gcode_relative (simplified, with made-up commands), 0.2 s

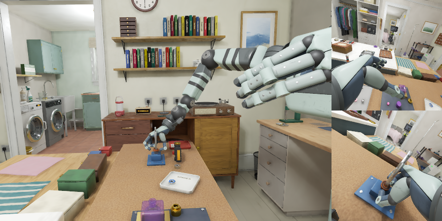R 502 -378 42, 13 40 -91, 99 -13 9, 22, tips 13 15 91, 13 64 92, 5 37 62, -8 34 55. L 419 220 330, 29 -83 -48, -95 -30 -4, 81, tips 13 10 103, 18 -89 104, 3 -89 105, -11 -90 102. Base. Camera 593 450 338, -17 -98 -14, -99 17 -2

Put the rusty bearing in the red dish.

T1 G91 G1 X0.7 Y-0.7 Z-4.1 A-0.9 B-5.0 C0.1 S23.0
